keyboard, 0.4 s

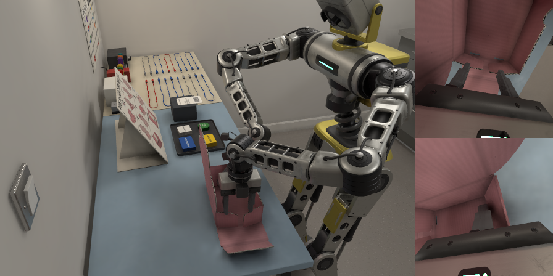R 23 749 935, -62 76 -20, -14 14 98, 0. L 68 710 758, -2 100 0, 99 2 14, 61. Base. Camera 789, -2 52 85, 100 3 0

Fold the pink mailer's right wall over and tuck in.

R> f7 s1 i1 L> a1
